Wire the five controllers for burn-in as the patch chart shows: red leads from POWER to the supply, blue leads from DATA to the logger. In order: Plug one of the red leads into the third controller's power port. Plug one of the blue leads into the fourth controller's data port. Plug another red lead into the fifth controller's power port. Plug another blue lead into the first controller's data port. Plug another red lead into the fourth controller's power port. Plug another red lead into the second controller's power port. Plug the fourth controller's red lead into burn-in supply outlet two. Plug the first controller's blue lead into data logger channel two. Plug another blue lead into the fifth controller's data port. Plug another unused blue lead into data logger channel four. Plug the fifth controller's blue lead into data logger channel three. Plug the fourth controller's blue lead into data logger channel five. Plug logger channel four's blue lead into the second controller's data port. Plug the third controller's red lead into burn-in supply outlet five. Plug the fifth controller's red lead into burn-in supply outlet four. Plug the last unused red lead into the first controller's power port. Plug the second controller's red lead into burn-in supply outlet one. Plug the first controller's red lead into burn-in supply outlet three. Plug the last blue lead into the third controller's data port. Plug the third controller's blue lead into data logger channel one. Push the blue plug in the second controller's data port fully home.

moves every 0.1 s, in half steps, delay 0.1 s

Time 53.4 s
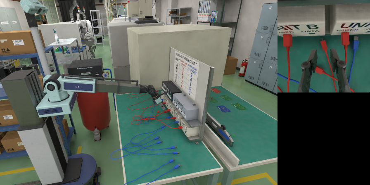C526 R550702578549586510519500402030e497648568

R524544504
R515528504
hold
hold
hold
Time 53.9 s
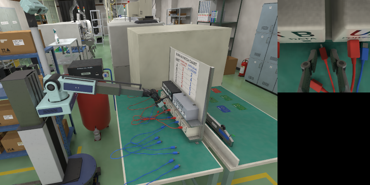C526 R555711578550586510520500402030e502656569

R500500500500500500470
hold
hold
hold
hold
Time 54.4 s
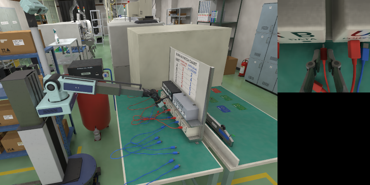C526 R555711578549586510520500402014e502656569

hold
R487468502
R476436505
R467402527
R465388555500502500500
R470382579
